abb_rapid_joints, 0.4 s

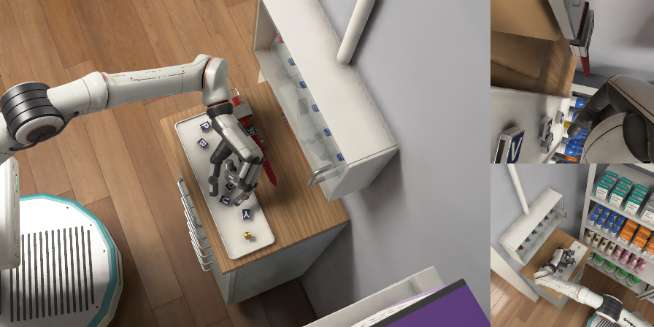R joints -19 53 64 147 -105 -98, 721 -31 48, -44 -74 -50, 85 -52 3, 22, tips 21 36 177, 21 97 178, 9 61 105, -14 57 94, -31 56 84. Torso joints 577. Base. Camera 652 -423 1361, 9 33 -94, 99 -16 4
MoveAbsJ [-18.6,53.0,64.1,147.1,-105.3,-97.9], vmax, fine, tool0;
g_MoveTo 22.4;
Set_thumb [20.8,35.7,176.9];
Set_index [21.5,97.3,178.1];
Set_middle [9.3,61.5,104.9];
Set_ring [-14.2,56.9,93.7];
Set_little [-30.5,55.6,84.1];
Set_torso [577.3];
Set_base [0.0,0.0,0.0];

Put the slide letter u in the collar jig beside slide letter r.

MoveAbsJ [-18.6,54.9,64.5,146.3,-104.0,-96.4], vmax, fine, tool0;
g_MoveTo 22.2;
Set_thumb [20.3,36.1,176.9];
Set_index [21.3,97.0,178.1];
Set_middle [9.1,61.3,104.5];
Set_ring [-14.3,57.1,93.4];
Set_little [-30.4,56.2,83.7];
Set_base [0.1,-0.2,0.0];
